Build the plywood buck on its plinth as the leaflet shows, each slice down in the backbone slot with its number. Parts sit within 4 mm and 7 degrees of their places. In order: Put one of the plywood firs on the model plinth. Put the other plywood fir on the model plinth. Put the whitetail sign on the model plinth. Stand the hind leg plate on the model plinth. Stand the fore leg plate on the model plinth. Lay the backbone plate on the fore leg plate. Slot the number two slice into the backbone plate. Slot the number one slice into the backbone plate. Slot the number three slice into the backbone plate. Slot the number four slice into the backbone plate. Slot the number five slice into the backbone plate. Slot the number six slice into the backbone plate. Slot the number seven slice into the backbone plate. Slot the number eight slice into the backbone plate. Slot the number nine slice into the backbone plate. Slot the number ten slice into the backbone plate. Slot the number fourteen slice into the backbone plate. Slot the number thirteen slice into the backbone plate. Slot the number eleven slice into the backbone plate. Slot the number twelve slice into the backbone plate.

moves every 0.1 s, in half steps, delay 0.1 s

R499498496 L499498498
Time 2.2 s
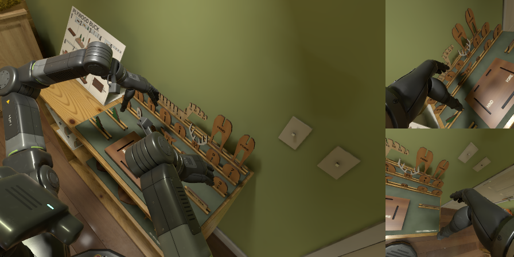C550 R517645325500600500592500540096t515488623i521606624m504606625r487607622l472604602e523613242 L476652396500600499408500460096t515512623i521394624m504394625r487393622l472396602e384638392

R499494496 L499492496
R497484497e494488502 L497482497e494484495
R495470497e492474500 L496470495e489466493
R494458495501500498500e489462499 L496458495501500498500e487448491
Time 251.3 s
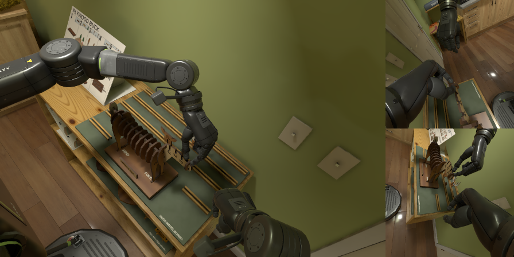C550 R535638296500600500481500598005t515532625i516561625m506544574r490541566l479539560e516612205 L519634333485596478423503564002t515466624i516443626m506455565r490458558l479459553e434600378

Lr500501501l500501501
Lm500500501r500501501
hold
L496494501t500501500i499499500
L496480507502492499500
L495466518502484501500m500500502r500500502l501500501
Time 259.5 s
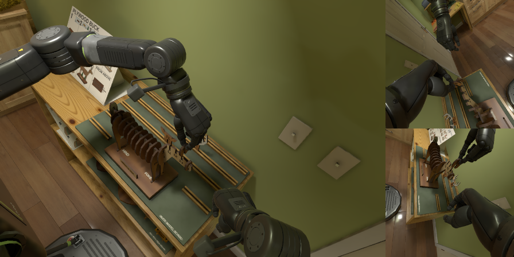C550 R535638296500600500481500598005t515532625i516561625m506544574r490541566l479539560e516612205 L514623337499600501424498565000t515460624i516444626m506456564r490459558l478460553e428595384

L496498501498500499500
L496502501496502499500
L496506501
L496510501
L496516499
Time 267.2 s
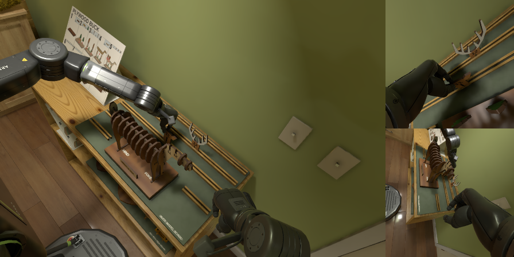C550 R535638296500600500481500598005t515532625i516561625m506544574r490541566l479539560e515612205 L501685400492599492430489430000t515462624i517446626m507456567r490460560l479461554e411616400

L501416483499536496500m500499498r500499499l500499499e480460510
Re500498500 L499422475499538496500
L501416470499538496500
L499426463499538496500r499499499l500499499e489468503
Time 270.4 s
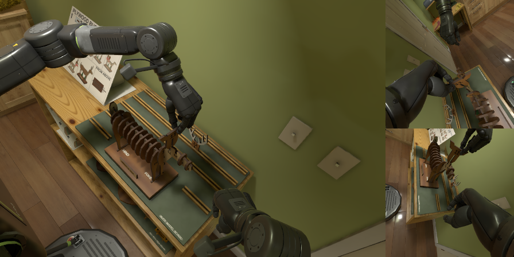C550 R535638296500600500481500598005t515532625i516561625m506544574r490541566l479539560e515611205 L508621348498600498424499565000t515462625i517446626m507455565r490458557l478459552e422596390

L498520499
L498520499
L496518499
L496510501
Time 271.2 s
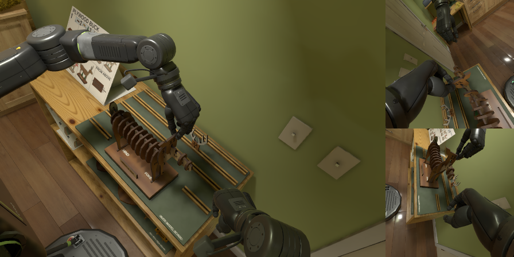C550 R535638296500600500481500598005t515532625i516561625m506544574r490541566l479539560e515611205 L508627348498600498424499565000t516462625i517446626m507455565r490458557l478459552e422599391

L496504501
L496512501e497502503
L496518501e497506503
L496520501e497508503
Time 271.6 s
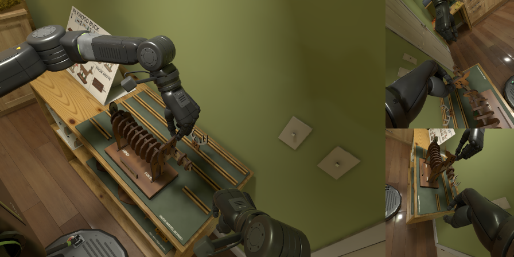C550 R535638296500600500481500598005t515532625i516561625m506544574r490541566l479539560e515611204 L508629348498600498424499565000t516462624i516446626m507455565r490458557l478459552e421600392

L498524501
L498520499
L498520499t499492498
L496516499t500494499i501507498
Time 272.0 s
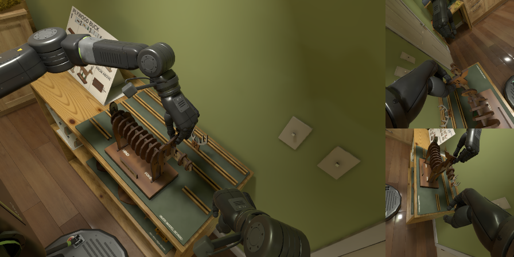C550 R535638296500600500481500598005t515532625i516561625m506544574r490541566l479539560e515611204 L508633348498600498424499565000t517462624i516446626m507455565r490458557l478459552e421602392

L496510499t500498499i500502499
Lt501500500i500499500
Lt501501500i500498500
Lt501502500i500498500
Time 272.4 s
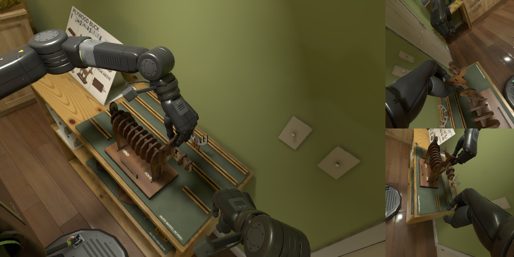C550 R535638296500600500481500598005t515532625i516561625m506544574r490541566l479539560e515611204 L508635348498600498424499565000t517463625i516444626m507455565r490458557l478459552e421603393

Li500498500
Lt500504500i499496500
Lt499502500i499495500m500500502r500500502l500500502
Li499497500m500502504l500500503
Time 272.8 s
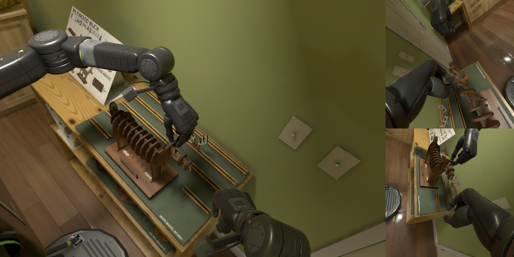C550 R535638296500600500481500598005t515532625i516561625m506544574r490541566l479539560e515611204 L508635348498600498424499565003t517466625i516441626m507455565r490458557l478459552e421603393

Lt498500500m500501503r500501506l500500503
Lm500502504r500500504l501503504
Lm500501504r500500503l501502503
Li500500499r500500502l501501503
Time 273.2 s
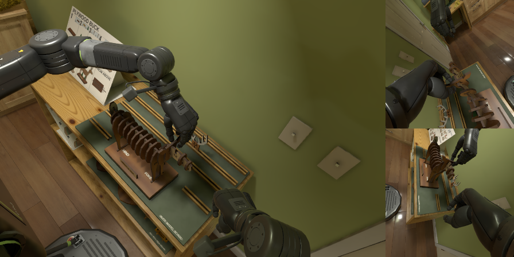C550 R535638296500600500481500598005t515532625i516561625m506544574r490541566l479539560e515611204 L508635348498600498424499565004t515467625i515439626m507457570r490459563l478461557e421603393

Lm500500502r500500502
Lm500499502l500500502
L496494501t500501499i500499500r500501501l500500501
L496476501500498500500r500501501
L499454502499494498500t500501500
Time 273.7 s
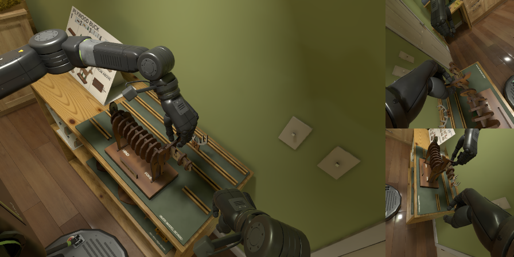C550 R535638296500600500481500598005t515532625i516561625m506544574r490541566l479539560e515611204 L508635348498600498424499564005t515467624i516439625m507457574r490459565l479461560e421603393

L502440512498482499500
L504442528494470500500
L511462549494462500500
L515490564494462500500e484488509
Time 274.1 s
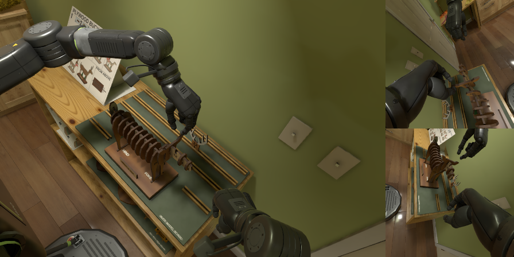C550 R535638296500600500481500598005t515532625i516561625m506544574r490541566l479539560e515611204 L510623352499600495414501551006t515468625i516439625m507457574r490460565l479461560e420598393

L519510569494462500500e484494509
L518522566493462498500
L517530562493462498500
L516534560493462498500
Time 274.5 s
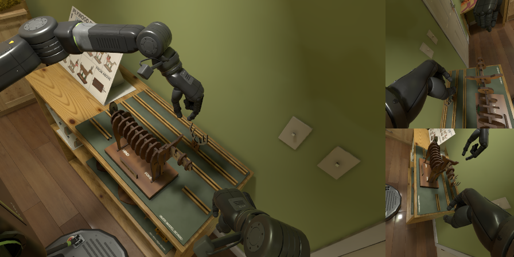C550 R535638296500600500481500598005t515532625i516561625m506544574r490541566l479539560e515611205 L514627366501599490403503525006t515468625i516439625m507457574r490460565l479461560e416596395

L516536558496462499500
L513540557496462499500
L514544554494462500500
L514546552493462498500
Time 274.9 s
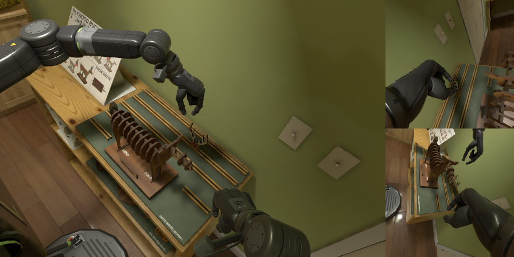C550 R535638296500600500481500598005t515532625i516561625m506544574r490541566l479539560e515611205 L518635378504599486400504497006t515468625i516439625m507457574r490460565l479461560e415600397

L513548550495462497500
L511548549496462499500
L512550547494462500500e509512495
L511554543494462500500e508512493
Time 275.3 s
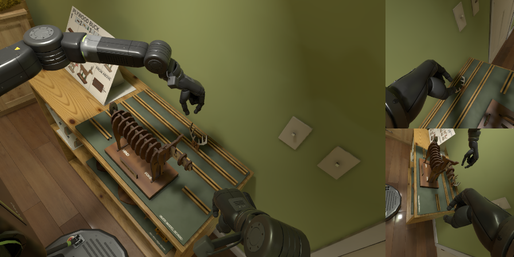C550 R535638296500600500481500598005t515532625i516561625m506544574r490541566l479539560e515611204 L522646389509598483405504469006t515468625i516439625m507457574r490460565l479461560e415604397

Re500500500 L510556541495462497500
L508558539495462497500
L508554533495462497500
L504564526494464500500
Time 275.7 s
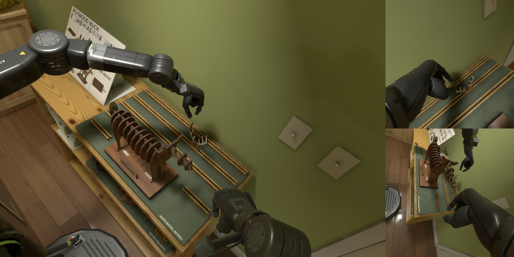C550 R535638296500600500481500598005t515532625i516561625m506544574r490541566l479539560e515611204 L525658398515597482417503444006t515468625i516439625m507457574r490460565l479461560e417607396

L503552516496470499500
L499540509496476499500
L497522503
L496506499500496500500
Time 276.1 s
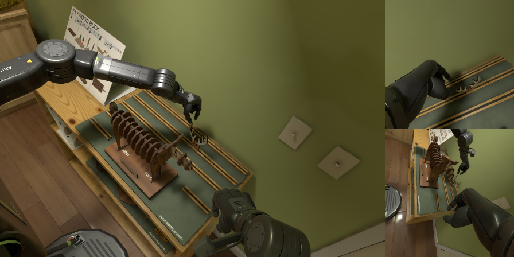C550 R536638296500600500481500598005t515532625i516561625m506544574r490541566l479539560e515611204 L526669401519596481430500428006t515468625i516439625m507457574r490460565l479461560e420612394

hold
hold
L496512501
L496528499
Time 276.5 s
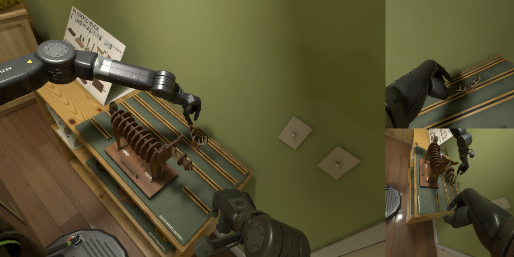C550 R535638296500600500481500598005t515532625i516561625m506544574r490541566l479539560e515611204 L526669401519596482431500428006t515468625i516439625m507457574r490460565l479461560e420613394

L495540497501500502500
L496540499
L496538499
L496536499
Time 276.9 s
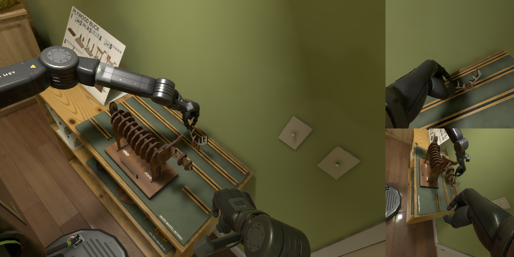C550 R536638296500600500481500598005t515532625i516561625m506544574r490541566l479539560e515611204 L526678401518597482431500428006t515468625i516439625m507457574r490460565l479461560e420617393

L498528499
L498522499
L498512499
hold
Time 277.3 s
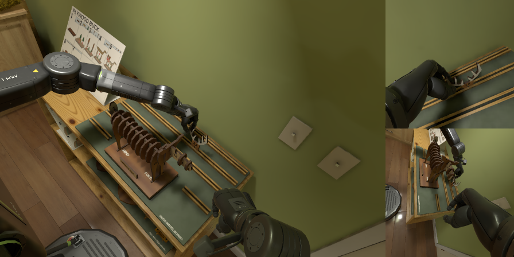C550 R535638296500600500481500598005t515532625i516561625m506544574r490541566l479539560e515611204 L526684401518597482431500428006t515468625i516439625m507457574r490460565l479461560e421621392

hold
Lt500496500i500502500
Lt500494500i500504500
Lt500494500
Lt500495500i501504500
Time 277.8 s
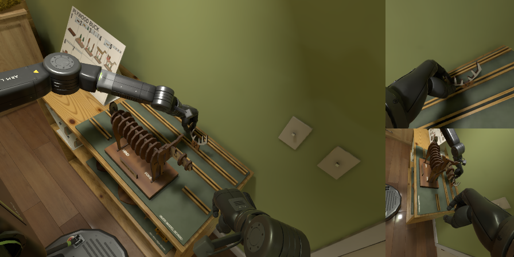C550 R535638296500600500481500598005t515532625i516561625m506544574r490541566l479539560e515611204 L526684401518597482431500428000t515464625i516441625m507457574r490460565l479461560e421621392

Lt500495500i501504500
Lt500498500i500502500
Lt500495498i500504498l500500499
Lt501493497i501507497m500500497r500500497l501500497
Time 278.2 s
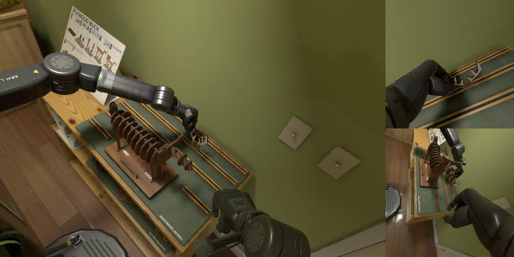C550 R535638296500600500481500598005t515532625i516561625m506544574r490541566l479539560e515611204 L526684401518597482431500428000t515461625i516443626m507457574r490460565l479461560e421621392

hold
Lt500492498i501508498m500500497r500500497l501499497
Lm500500497r500500497l500500498
Lm500500497l500500498
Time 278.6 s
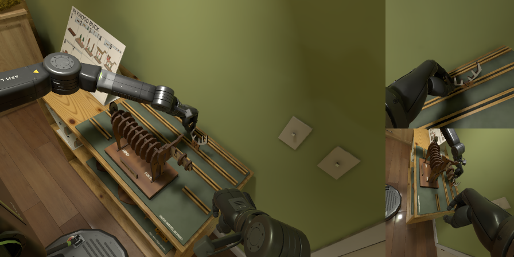C550 R535638296500600500481500598005t515532625i516561625m506544574r490541566l479539560e515611204 L526684401518597482431500428000t515461625i516444625m507456570r490460562l479460556e421621392

Lt501492497m500500497r500500497l500500498
L496494501
L496476501m500500497r500499498l500499498e501482502
L496452499500502500500e495468506
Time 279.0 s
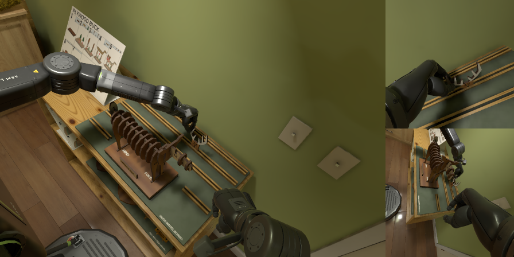C550 R535638296500600500481500598005t515532625i516561625m506544574r490541566l479539560e515611204 L525684401518597482431500428000t515460624i516444626m507456567r490460559l479460554e421621392

L497432497500512500500e492462509
L494420495498522501500m500499499r500499499l500499499
L491406490498530499500
L488394483498534499500
